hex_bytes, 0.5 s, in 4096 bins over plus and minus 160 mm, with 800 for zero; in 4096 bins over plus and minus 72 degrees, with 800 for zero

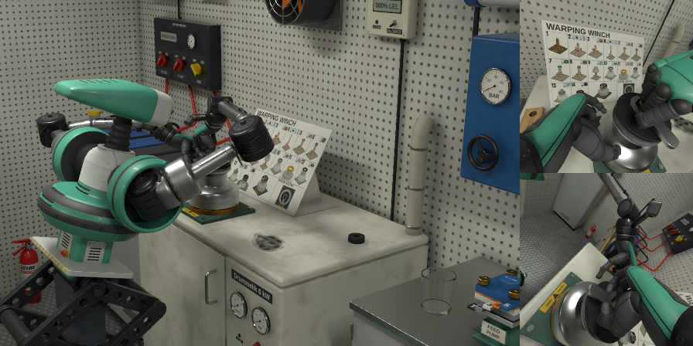R -168 610 2169, 11 99 8, -58 0 81, 8, tips 16 30 107, 18 62 109, 6 45 63, -10 43 56, -22 42 51. L -187 649 2240, 40 70 -60, -82 -2 -57, 44, tips 15 -6 124, 15 -87 125, 7 -43 74, -10 -40 66, -21 -39 60. Base. Camera 1595, 0 29 96, 100 0 0

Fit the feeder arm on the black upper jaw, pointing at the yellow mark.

8037DD804800800800FFF80080080080080080080080080080080080080080080080080080080080080089B800800800800800800800800800800800800800800800800800800
